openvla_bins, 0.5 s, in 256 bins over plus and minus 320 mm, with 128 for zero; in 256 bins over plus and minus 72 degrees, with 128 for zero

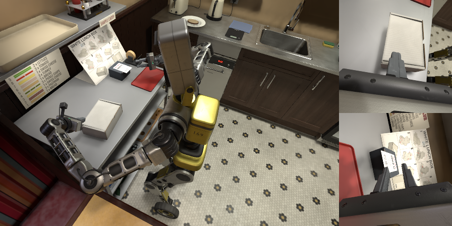R -225 -353 1354, -99 15 3, -13 -72 -68, 30. L -448 34 976, 17 -12 98, 95 27 -13, 0. Base. Camera 938, 9 -65 -75

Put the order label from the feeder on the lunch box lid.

108 140 140 128 127 127 69 128 128 128 128 128 128 0 128 128 128
